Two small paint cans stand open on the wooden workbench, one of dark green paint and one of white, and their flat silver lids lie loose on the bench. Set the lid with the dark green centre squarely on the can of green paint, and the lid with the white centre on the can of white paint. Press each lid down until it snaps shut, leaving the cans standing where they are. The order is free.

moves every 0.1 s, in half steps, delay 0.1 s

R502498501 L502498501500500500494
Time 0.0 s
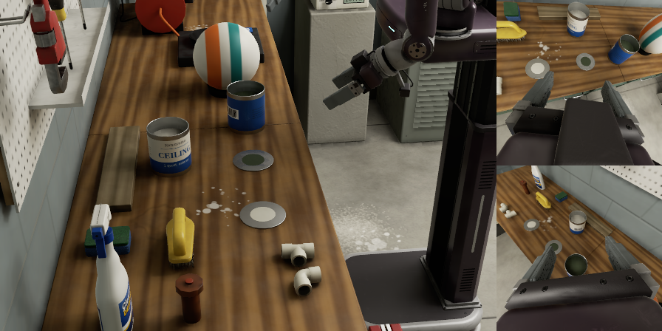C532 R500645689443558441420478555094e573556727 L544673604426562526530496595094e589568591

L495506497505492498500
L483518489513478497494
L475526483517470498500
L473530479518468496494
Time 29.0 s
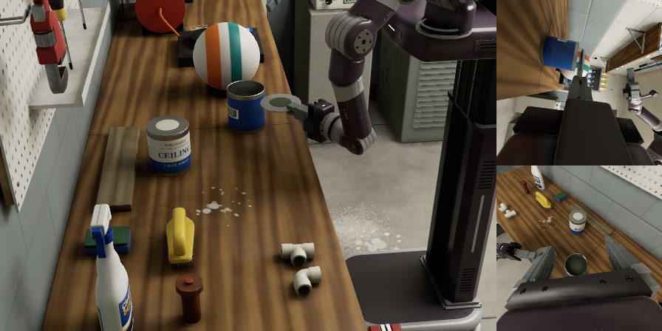C532 R500645689443558441420478555094e573555727 L520701651436501577500400501003e551633602

L436484564500524500500
L435492565500524500500
L438498563502522501500
L448502552500520500500
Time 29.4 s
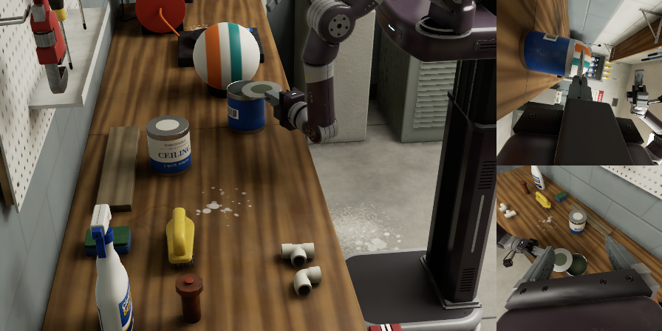C532 R500645689443558441420478555094e573555727 L506699664451500587500400500003e543631615

L463502537500514500500
L476500524500508500500
L489500512500504500500
L495500506
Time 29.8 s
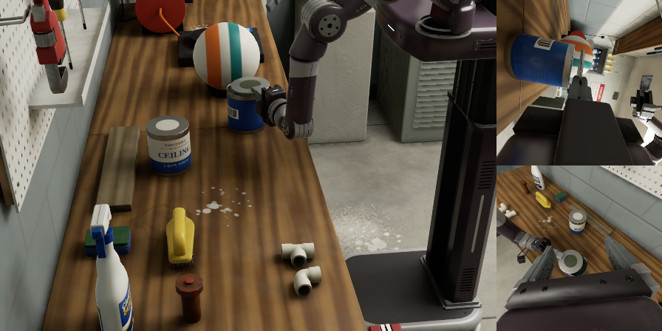C532 R500645689444558441420478555094e574555727 L500700670458500591500400500003e541633620

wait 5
L503498499
hold
L503498499
hold
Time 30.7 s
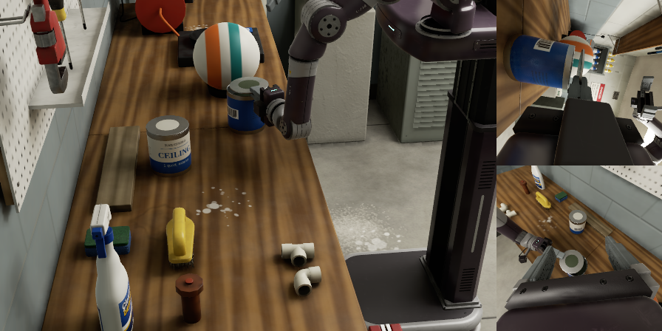C532 R500645689444558441420478555094e573555727 L500700670458500591499400500003e541633620

hold
L502510505499502502500
L500522509
L501522507
L501512503500498500511
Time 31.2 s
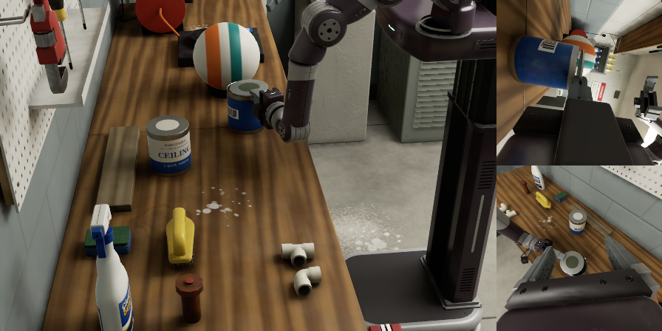C532 R500645689444558441420478555094e573555727 L499704671459500591500400500003e541637621

L502504501
hold
hold
L504498497
L510498480
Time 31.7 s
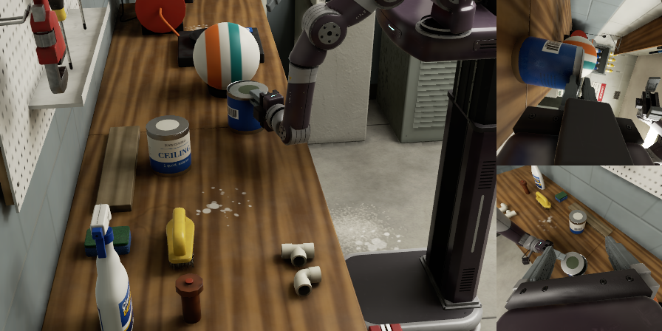C532 R500645689444558441420478555094e573555727 L499704671458500591500400500014e541638621

L518496464498500499500
L515480472488500494500
L506464492472498488496
L498466512465494484500
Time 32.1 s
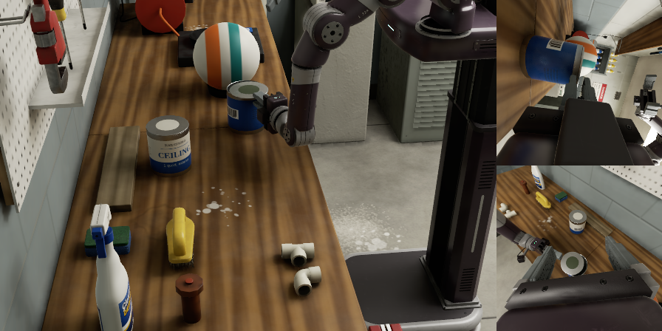C532 R500645689444558441420478555094e573555727 L502702666457507590497400507014e541628617

L493478526466490483497
L489486530467488481500
L489492530467486481495
L491496527469486482500
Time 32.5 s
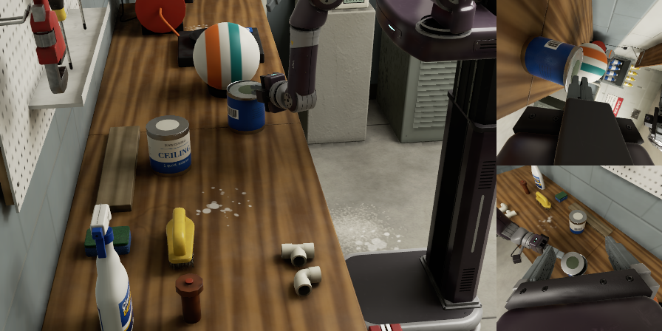C532 R500645689444558441420478555094e573555727 L499698671453534581482406529000e540609626

L492498525469486482500
L491502522470486480500
L491506522471484478500
L492508520471484478500
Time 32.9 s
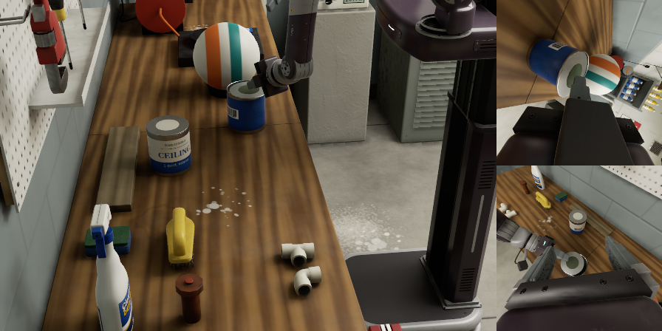C532 R500645689444558441420478555094e573555727 L497698676452557566465418546000e542597638

L493510519471486478500
L494510517471486478500
L494510515473486479500
L497514510482490486500
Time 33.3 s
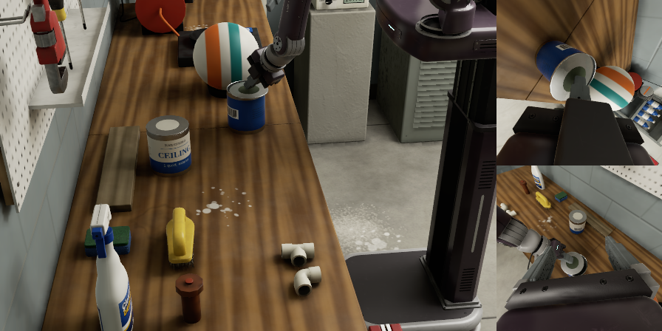C532 R500645689444558441420478555094e573555727 L494701680456577547448436556000e544591649

L501516503
L503510499
hold
hold
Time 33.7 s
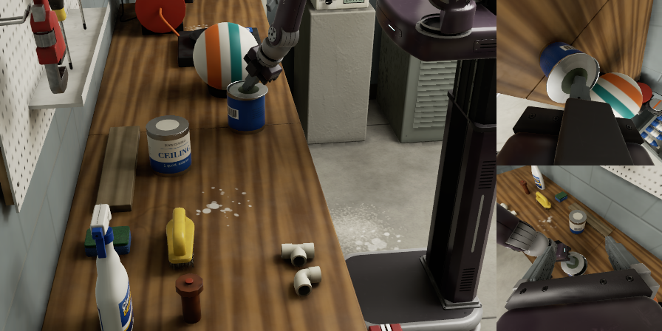C532 R501645689443558441420478555094e573555727 L494703681458580542443441557000e544592651

hold
L503506499
L502504501
L496502512
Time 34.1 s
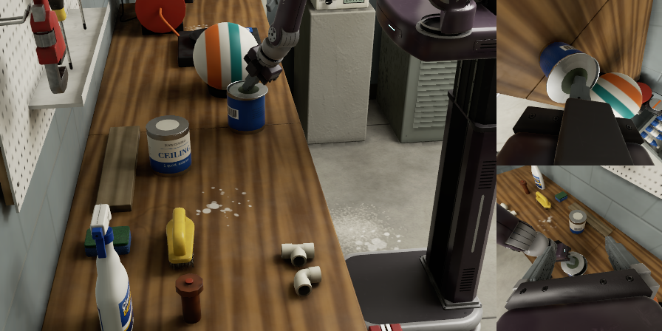C532 R500645689444558441420478555094e573555727 L494703681458581542443441557000e544592651

L491502522
L493502523
L496502516
hold
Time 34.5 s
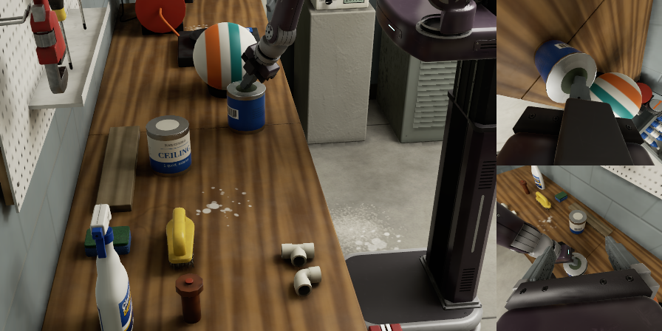C532 R500645689444558441420478555094e573555726 L492702685458581542443441557000e544593653

L500504504
hold
hold
hold
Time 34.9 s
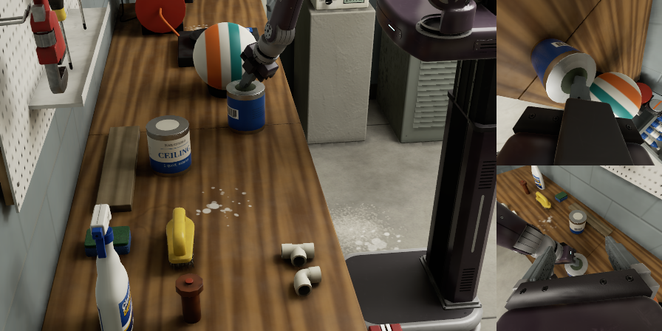C532 R500645689444558441420478555094e573555727 L492702686458581542443441557000e544593654

L502512501
L502520501
L504530500
L503538499
hold
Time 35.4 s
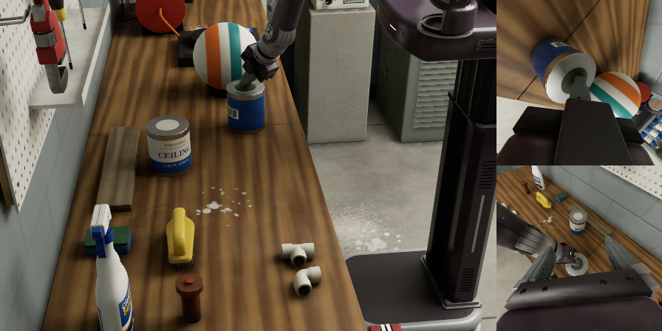C532 R501645689443558441420477555094e573555727 L492702686457579543444439557000e544594654

L502540501
hold
L493504501500500500510
R493502501 L493504501500500500505
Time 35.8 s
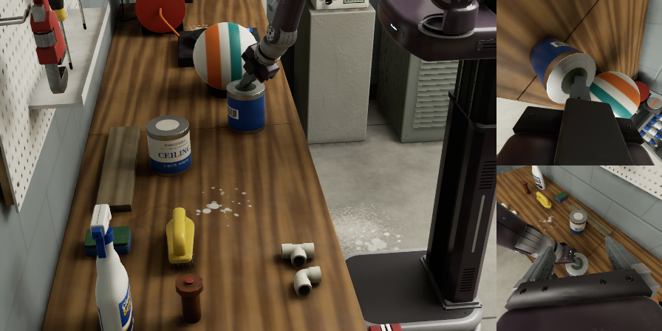C532 R501645689443558441420477555094e573555727 L492702686456579543445439556000e544594653

hold
hold
hold
hold
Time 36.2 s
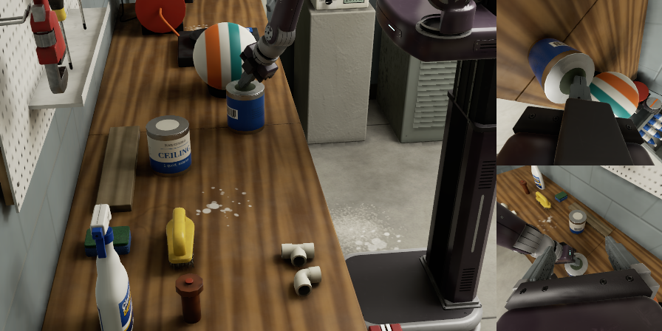C532 R500645689443558441420478555094e573555727 L491702686456579543445439556000e544594653

L501508498
L503508495
L506508492
hold
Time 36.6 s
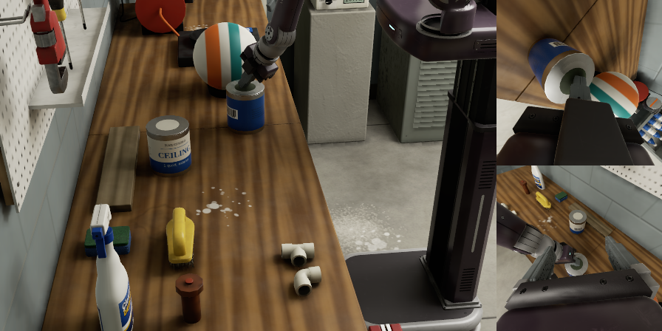C532 R500645689444558441420478555094e573555727 L491702686456579544445438556000e544594653

L507508490
hold
hold
L506508492
hold
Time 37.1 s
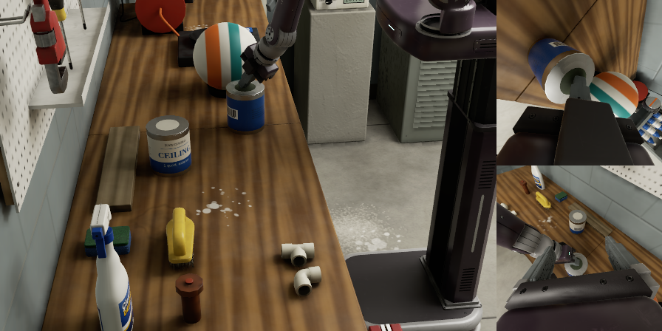C532 R500645689444558441420478555094e573555727 L491702686456578544445438556000e544594653

L508504493497500496507
L514482489
L523458487496500498533
L532438485496500498500
L548436482496500495540
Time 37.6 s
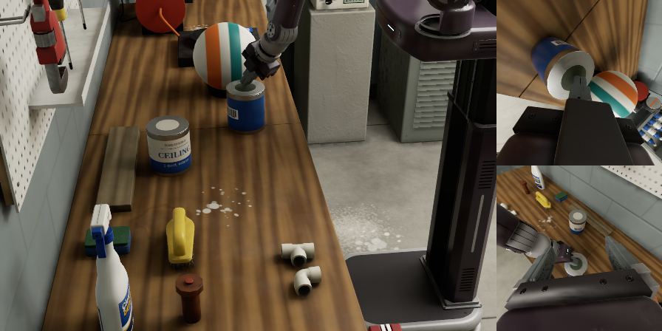C532 R500645689444558441420478555094e574555727 L494697684457580542444440557000e547586652

L557436477495502493540
L560438475495502493540
R501500498 L555446477495500493540
L549454480496500495540
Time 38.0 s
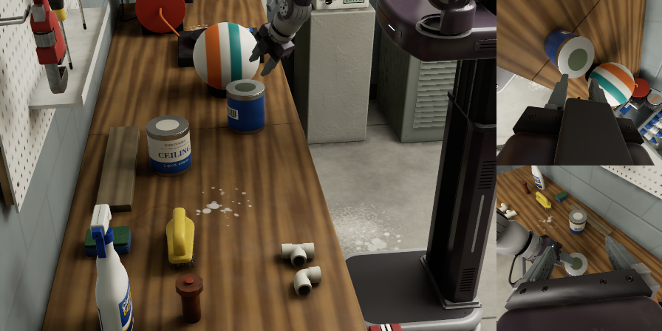C532 R500645689444558441420478555094e573555727 L505684679460583539441444559056e556571649

L534468486497502496523
L524480492497502496500
L513488496
L508492497
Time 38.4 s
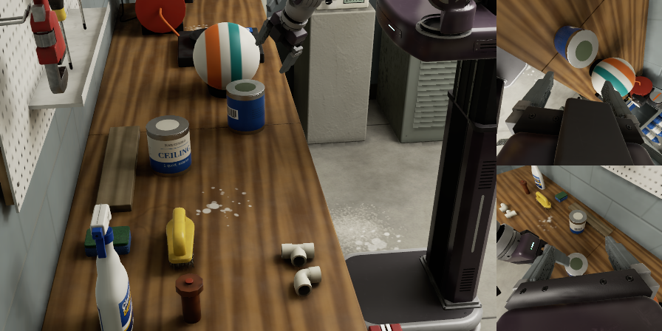C532 R500645689444558441420478555094e573555727 L511678677463585537440447560094e560565648

hold
hold
hold
hold
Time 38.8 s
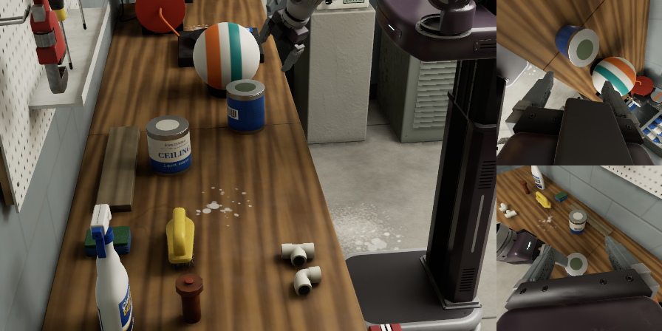C532 R500645689444558441420478555094e573555727 L512678677463585537440448561094e561565648

hold
hold
hold
hold
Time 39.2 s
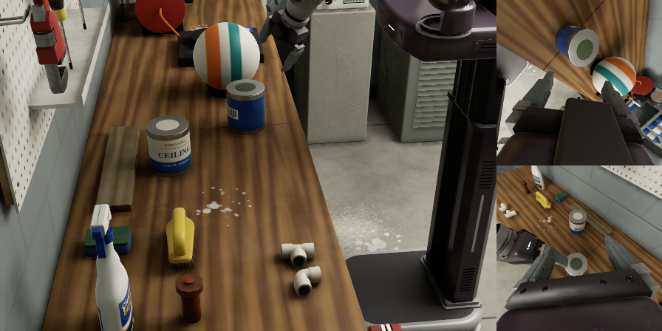C532 R500645689444558441420478555094e573555726 L512678677463585537440448561094e561565648

hold
hold
hold
hold
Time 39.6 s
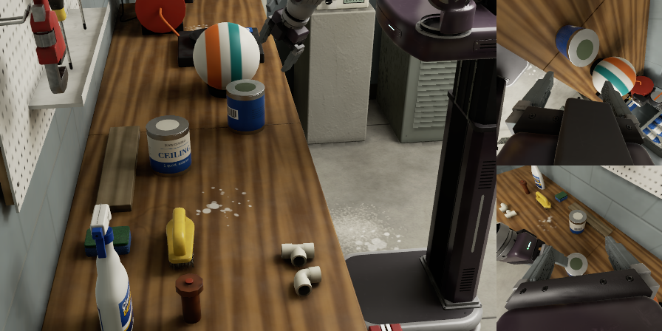C532 R500645689444558441420478555094e573555726 L512678677463585537440448561094e561565648

done
